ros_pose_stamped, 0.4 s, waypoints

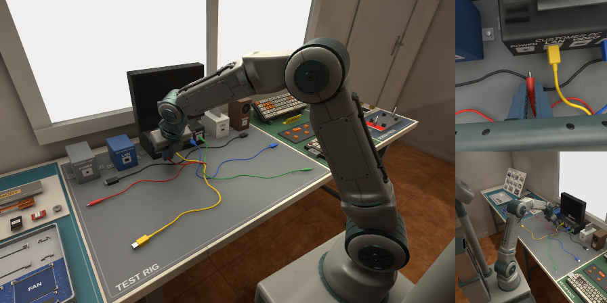R 595 280 46, 41 3 -91, 9 -100 1, 10. Camera -73 477 505, 71 -45 -54, -51 -86 4
pose: {position: {x: 0.5949, y: 0.2799, z: 0.0457}, orientation: {x: -0.976, y: -0.045, z: -0.213, w: 0.005}}
gripper: {position: 0.0097}

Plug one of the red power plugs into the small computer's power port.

pose: {position: {x: 0.6153, y: 0.2860, z: 0.0409}, orientation: {x: -0.975, y: -0.058, z: -0.215, w: 0.010}}
gripper: {position: 0.0000}
